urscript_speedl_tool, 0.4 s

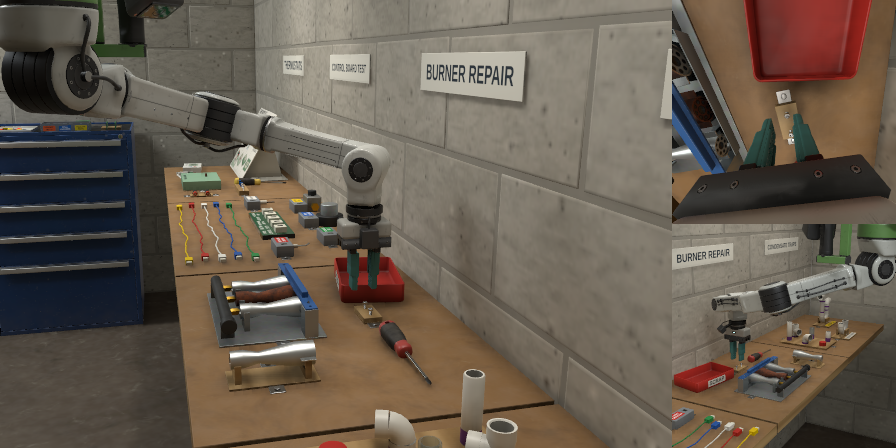R 55 416 1252, 0 100 1, 97 0 23, 27. Base. Camera 481, 0 23 97, 100 -1 0

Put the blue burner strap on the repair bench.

speedl(in_tool([0.059, -0.161, -0.069, 0.01, 0.69, -0.03]), a=5)
rq_move(174)
set_base([0.000, 0.000, 0.000])
